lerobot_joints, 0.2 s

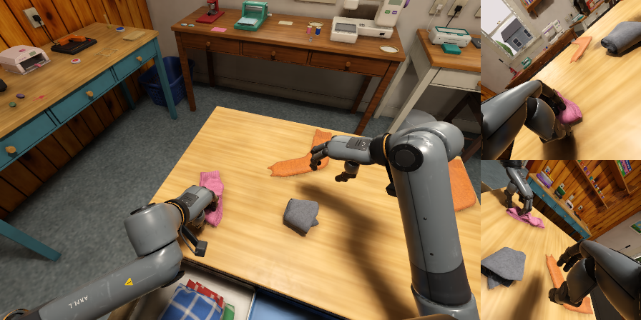R joints -5 24 13 139 53 -91 -29, 452 -273 234, 19 1 -98, 68 72 14, 45, tips 17 16 123, 26 78 124, 6 77 125, -13 40 66. L joints 11 48 -56 136 2 -63 48, 422 44 135, 13 -7 -99, -86 48 -15, 27, tips 16 -24 124, 25 -68 125, 6 -68 124, -13 -40 67. Torso joints 592. Base. Head -7 49. Camera 127 -10 679, 65 -8 -75, -12 -99 0
{"right_j1.pos": -5.2, "right_j2.pos": 23.9, "right_j3.pos": 13.1, "right_j4.pos": 139.3, "right_j5.pos": 53.2, "right_j6.pos": -91.4, "right_j7.pos": -29.1, "right_grip.pos": 47, "right_thumb_x.pos": 16.8, "right_thumb_y.pos": 15.7, "right_thumb_z.pos": 123.3, "right_index_x.pos": 26.4, "right_index_y.pos": 78.0, "right_index_z.pos": 124.5, "right_middle_x.pos": 5.6, "right_middle_y.pos": 77.4, "right_middle_z.pos": 124.8, "right_ring_x.pos": -13.1, "right_ring_y.pos": 40.2, "right_ring_z.pos": 66.2, "left_j1.pos": 10.7, "left_j2.pos": 48.5, "left_j3.pos": -56.0, "left_j4.pos": 135.7, "left_j5.pos": 2.0, "left_j6.pos": -62.7, "left_j7.pos": 48.1, "left_grip.pos": 29, "left_thumb_x.pos": 16.4, "left_thumb_y.pos": -24.3, "left_thumb_z.pos": 123.5, "left_index_x.pos": 25.5, "left_index_y.pos": -68.5, "left_index_z.pos": 124.9, "left_middle_x.pos": 5.6, "left_middle_y.pos": -68.0, "left_middle_z.pos": 124.4, "left_ring_x.pos": -13.1, "left_ring_y.pos": -40.1, "left_ring_z.pos": 66.5, "t1.pos": 591.6, "forward.pos": 0.0, "left.pos": 0.0, "turn_left.pos": 0.0, "pan.pos": -7.0, "tilt.pos": 48.7}

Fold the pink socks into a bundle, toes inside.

{"right_j1.pos": -5.1, "right_j2.pos": 23.9, "right_j3.pos": 13.1, "right_j4.pos": 139.3, "right_j5.pos": 53.2, "right_j6.pos": -91.4, "right_j7.pos": -29.0, "right_grip.pos": 48, "right_thumb_x.pos": 16.8, "right_thumb_y.pos": 15.6, "right_thumb_z.pos": 123.3, "right_index_x.pos": 26.5, "right_index_y.pos": 78.2, "right_index_z.pos": 125.3, "right_middle_x.pos": 5.6, "right_middle_y.pos": 77.4, "right_middle_z.pos": 124.8, "right_ring_x.pos": -13.5, "right_ring_y.pos": 40.2, "right_ring_z.pos": 66.3, "left_j1.pos": 11.5, "left_j2.pos": 48.3, "left_j3.pos": -56.2, "left_j4.pos": 135.3, "left_j5.pos": 2.4, "left_j6.pos": -62.9, "left_j7.pos": 48.3, "left_grip.pos": 20, "left_thumb_x.pos": 16.4, "left_thumb_y.pos": -28.3, "left_thumb_z.pos": 123.5, "left_index_x.pos": 24.5, "left_index_y.pos": -62.5, "left_index_z.pos": 124.8, "left_middle_x.pos": 5.6, "left_middle_y.pos": -63.0, "left_middle_z.pos": 124.4, "left_ring_x.pos": -13.4, "left_ring_y.pos": -39.5, "left_ring_z.pos": 66.7, "t1.pos": 591.3, "forward.pos": 0.0, "left.pos": 0.0, "turn_left.pos": 0.0, "pan.pos": -7.0, "tilt.pos": 48.7}
